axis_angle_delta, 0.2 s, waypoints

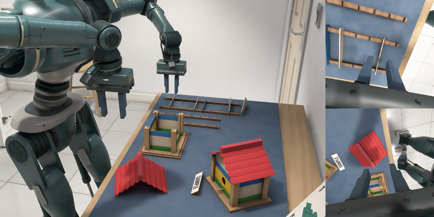R 353 -207 1083, -2 9 -100, -99 -17 0, 40. L 298 333 923, 0 0 -100, -99 -17 0, 27. Base. Camera 813 -945 1513, -36 82 -44, 92 39 -1

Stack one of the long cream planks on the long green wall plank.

right position: 0.1 0.0 0.0
left position: -0.1 0.3 -2.5; rotation: 0.99 0.13 0.07 0.1
base: 0.0 0.0 0.0
